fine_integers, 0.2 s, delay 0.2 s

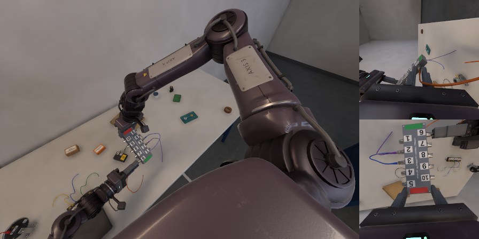R 550 -63 313, 26 29 -92, -30 93 21, 60. L 421 -22 227, 30 -93 -21, 4 23 -97, 14. Camera 118 -45 846, 50 -38 -78, -60 -80 0
55029,-6348,31302,-3928,27849,3655,5952,42110,-2156,22714,-2310,22442,-17801,1382

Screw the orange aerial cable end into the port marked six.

54986,-6347,31397,-3923,27894,3668,4956,42069,-2153,22773,-15120,22799,-21425,1382
